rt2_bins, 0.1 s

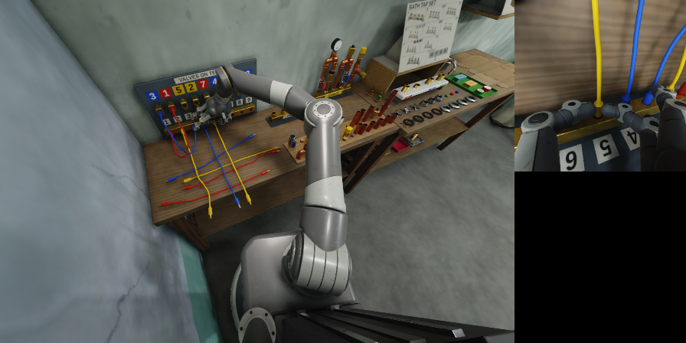R 753 285 61, 17 38 -91, -26 91 32, 6, tips 0 -18 157, 30 95 176, 0 11 160, -30 95 176. Base. Camera 9 148 692, 56 -6 -83, -11 -99 0

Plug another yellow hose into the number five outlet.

0 130 129 128 129 125 127 255 128 128 128 128 128 128 128 128 128 128 128 128 128 128 128
